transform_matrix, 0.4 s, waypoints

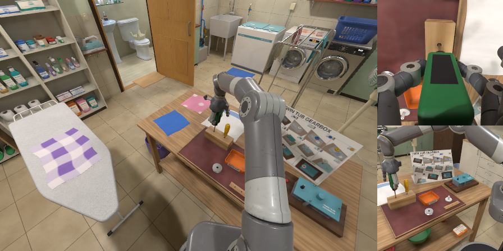R 764 108 991, 2 -2 -100, 85 -53 3, 35, tips 0 -29 175, 30 94 176, 0 29 178, -30 94 176. Base. Camera 20 169 1681, 69 11 -72, 16 -99 0
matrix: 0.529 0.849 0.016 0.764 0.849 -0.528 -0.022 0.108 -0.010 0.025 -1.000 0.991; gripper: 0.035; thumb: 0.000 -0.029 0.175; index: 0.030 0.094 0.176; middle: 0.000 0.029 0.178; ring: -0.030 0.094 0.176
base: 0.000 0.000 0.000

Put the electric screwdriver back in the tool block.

matrix: 0.529 0.848 0.026 0.765 0.849 -0.528 -0.029 0.108 -0.011 0.037 -0.999 0.954; gripper: 0.020; thumb: 0.000 -0.007 0.167; index: 0.030 0.095 0.176; middle: 0.000 -0.005 0.164
